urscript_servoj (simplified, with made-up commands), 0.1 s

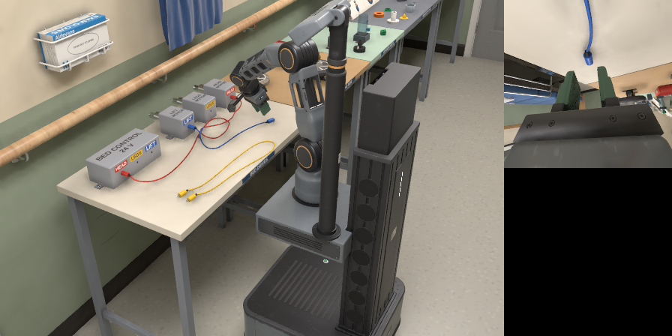R joints 21 12 112 -33 60 108, 400 -228 74, -18 -44 -88, 93 -37 0, 30. Torso joints 298. Base. Camera -597 1437 1052, 45 -71 -54, -85 -52 -2
servoj([0.3731, 0.2143, 1.9572, -0.5728, 1.0530, 1.8840])
rq_move(175)
set_torso([0.298])
set_base([0.000, 0.000, 0.0000])

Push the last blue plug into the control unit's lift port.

servoj([0.3799, 0.2143, 1.9577, -0.5641, 1.0461, 1.8728])
